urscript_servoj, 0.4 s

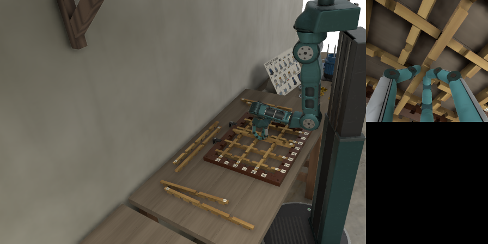R joints 24 -13 112 -42 -100 -91, 248 -159 44, 0 -4 -100, 50 87 -3, 7, tips 0 -23 152, 6 3 147, -5 3 152. Torso joints 811. Base. Camera 423 1287 1072, 15 -84 -52, -99 -10 -12
servoj([0.4157, -0.2268, 1.9591, -0.7417, -1.7465, -1.5853])
rq_move(243)
set_thumb([0.000, -0.023, 0.152])
set_index([0.006, 0.003, 0.147])
set_middle([-0.005, 0.003, 0.152])
set_torso([0.811])
set_base([0.000, 0.000, 0.0000])

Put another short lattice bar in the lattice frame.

servoj([0.4157, -0.2252, 1.8950, -0.7348, -1.7006, -1.5435])
rq_move(202)
set_thumb([0.000, 0.012, 0.131])
set_index([-0.021, -0.013, 0.122])
set_middle([0.030, -0.017, 0.115])
set_base([0.000, 0.000, -0.0004])
